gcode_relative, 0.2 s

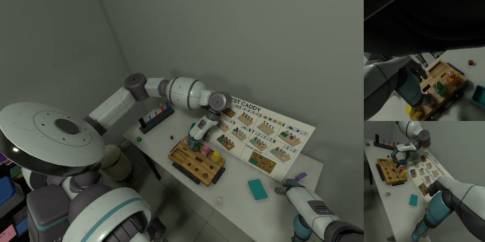R 454 -567 1063, 0 1 -100, 83 56 0, 119, tips 21 -14 152, 30 130 154, 6 130 155. L 580 -154 930, 1 0 -100, 98 -20 1, 49, tips 22 -23 153, 34 -93 155, 9 -93 154. Camera 221 -454 1634, 45 50 -74, 63 -76 -13

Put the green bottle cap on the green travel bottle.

T1 G91 G1 X0.0 Y0.1 Z0.0
T2 G91 G1 X-18.3 Y51.9 Z2.4 A-0.2 B0.0 C11.5 S49.7
